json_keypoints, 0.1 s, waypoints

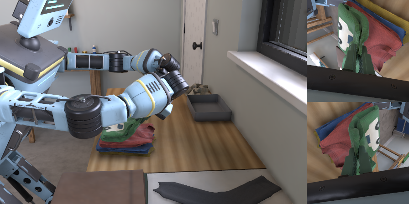R 528 -76 159, -57 35 -74, -79 -1 61, 7. L 514 61 155, -57 -36 -74, 79 -1 -61, 8. Base. Camera 605 -1059 602, -3 93 -36, 100 3 0
{"right": {"points": [595.9, -118.4, 247.6, 538.5, -75.8, 150.2, 516.7, -76.0, 166.8]}, "left": {"points": [583.2, 104.4, 243.0, 525.5, 61.2, 146.0, 503.2, 61.4, 163.3]}, "base": [0.0, 0.0, 0.000]}

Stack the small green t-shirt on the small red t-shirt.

{"right": {"points": [598.5, -118.4, 241.4, 541.0, -75.8, 144.1, 519.2, -76.0, 160.8]}, "left": {"points": [585.5, 104.0, 237.0, 526.0, 60.7, 141.4, 506.3, 60.9, 156.9]}, "base": [0.1, 0.0, 0.000]}
